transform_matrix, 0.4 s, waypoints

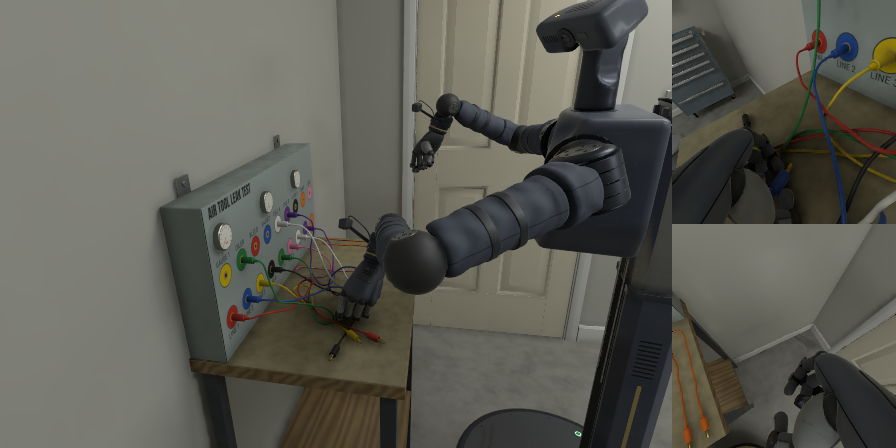R 466 -303 1050, -8 52 -85, 70 -58 -42, 11, tips 17 28 106, 17 66 108, 6 43 74, -10 40 66, -22 39 60. L 498 276 856, 34 1 -94, 2 -100 0, 11, tips 17 -27 106, 18 -64 107, 6 -43 73, -10 -40 66, -21 -39 59. Base. Camera 170 988 1369, 40 -85 -35, -91 -41 -5
right matrix: 0.711 0.699 -0.080 0.466 0.629 -0.581 0.516 -0.303 0.315 -0.417 -0.853 1.050; gripper: 0.011; thumb: 0.017 0.028 0.106; index: 0.017 0.066 0.108; middle: 0.006 0.043 0.074; ring: -0.010 0.040 0.066; little: -0.022 0.039 0.060
left matrix: 0.941 0.017 0.337 0.498 0.016 -1.000 0.005 0.276 0.337 0.001 -0.941 0.856; gripper: 0.011; thumb: 0.017 -0.027 0.106; index: 0.018 -0.064 0.107; middle: 0.006 -0.043 0.073; ring: -0.010 -0.040 0.066; little: -0.021 -0.039 0.059
base: 0.000 0.000 0.000

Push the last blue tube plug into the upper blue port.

right matrix: 0.711 0.699 -0.080 0.467 0.629 -0.581 0.516 -0.302 0.315 -0.417 -0.853 1.050; index: 0.017 0.065 0.108; little: -0.021 0.039 0.060
left matrix: 0.941 0.036 0.337 0.500 0.034 -0.999 0.012 0.264 0.338 0.000 -0.941 0.856; gripper: 0.007; thumb: 0.018 -0.030 0.105; index: 0.018 -0.062 0.107; middle: 0.006 -0.043 0.069; ring: -0.010 -0.040 0.061; little: -0.021 -0.040 0.055
base: 0.000 0.000 -0.001
